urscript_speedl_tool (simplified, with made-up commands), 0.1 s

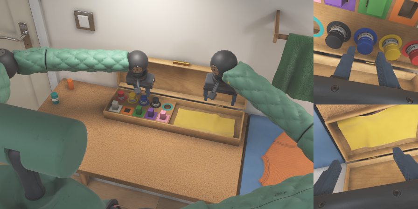R 235 878 1007, 8 97 25, -96 0 29, 90. L -61 999 1190, 7 97 25, -96 0 28, 37. Base. Camera 1882, 0 67 74, 100 0 0

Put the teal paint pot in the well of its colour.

right: speedl(in_tool([0.003, -0.003, -0.003, 0.00, 0.00, 0.00]), a=5)
right: rq_move(46)
left: speedl(in_tool([0.009, 0.106, -0.065, 0.00, 0.00, 0.00]), a=5)
left: rq_move(170)
set_base([0.000, 0.000, 0.00])
